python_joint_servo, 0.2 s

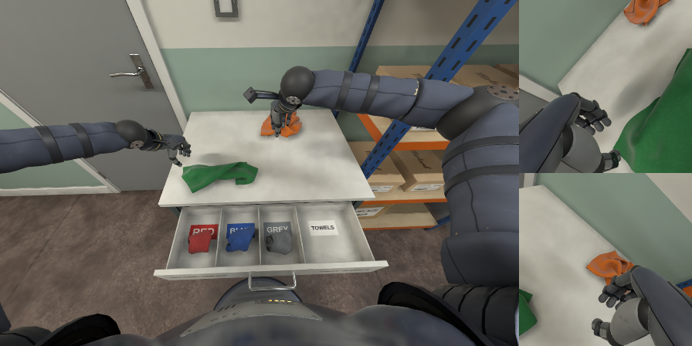R joints 97 35 -94 101 -119 75 -109, 598 -105 981, -1 0 -100, 100 1 -1, 24, tips 15 27 124, 21 66 125, 4 67 125, -13 67 121, -28 68 110. L joints 103 52 -123 99 70 -35 41, 595 242 872, 0 0 -100, -94 34 0, 36, tips 15 -21 124, 21 -72 125, 4 -72 125, -12 -73 122, -28 -75 109. Torso joints 650. Base. Head -5 52. Camera 125 -7 1355, 61 -5 -79, -9 -100 0
right.servo_j([1.686, 0.605, -1.638, 1.765, -2.078, 1.308, -1.903])
right.gripper.move(0.024)
right.move_thumb(0.015, 0.027, 0.124)
right.move_index(0.021, 0.066, 0.125)
right.move_middle(0.004, 0.067, 0.125)
right.move_ring(-0.013, 0.067, 0.121)
right.move_little(-0.028, 0.068, 0.110)
left.servo_j([1.803, 0.909, -2.149, 1.734, 1.214, -0.606, 0.712])
left.gripper.move(0.036)
left.move_thumb(0.015, -0.021, 0.124)
left.move_index(0.021, -0.072, 0.125)
left.move_middle(0.004, -0.072, 0.125)
left.move_ring(-0.012, -0.073, 0.122)
left.move_little(-0.028, -0.075, 0.109)
torso.move(0.650)
base.move(0.000, 0.000, 0.000)
head.move(-0.088, 0.907)

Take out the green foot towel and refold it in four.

right.servo_j([1.688, 0.606, -1.637, 1.765, -2.076, 1.309, -1.905])
right.move_middle(0.004, 0.066, 0.125)
right.move_little(-0.028, 0.068, 0.109)
left.servo_j([1.760, 0.895, -2.106, 1.748, 1.058, -0.699, 0.962])
left.move_ring(-0.012, -0.074, 0.122)
torso.move(0.649)
base.move(0.000, 0.000, 0.001)
head.move(-0.086, 0.907)
